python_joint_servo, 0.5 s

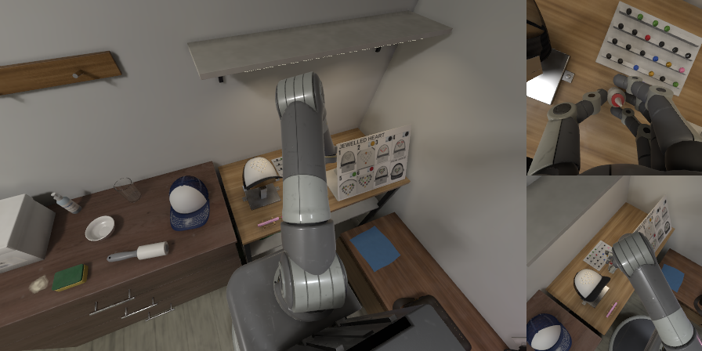R joints 17 55 -27 109 -80 -45 151, 547 -285 840, 37 12 -92, 31 -95 0, 25, tips 0 -23 175, 30 7 177, 0 26 178, -30 4 177. Torso joints 849. Camera 9 128 1710, 56 -23 -80, -38 -93 0
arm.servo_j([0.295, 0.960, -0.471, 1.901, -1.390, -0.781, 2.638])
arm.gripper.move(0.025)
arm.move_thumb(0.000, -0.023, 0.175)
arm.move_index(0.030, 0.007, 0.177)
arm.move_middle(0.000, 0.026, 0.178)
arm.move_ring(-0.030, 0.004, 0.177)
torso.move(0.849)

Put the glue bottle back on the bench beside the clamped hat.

arm.servo_j([0.247, 0.817, -0.494, 1.981, -1.425, -0.766, 2.682])
arm.gripper.move(0.010)
arm.move_thumb(0.000, -0.018, 0.174)
arm.move_middle(0.000, 0.019, 0.177)
arm.move_ring(-0.030, 0.005, 0.177)
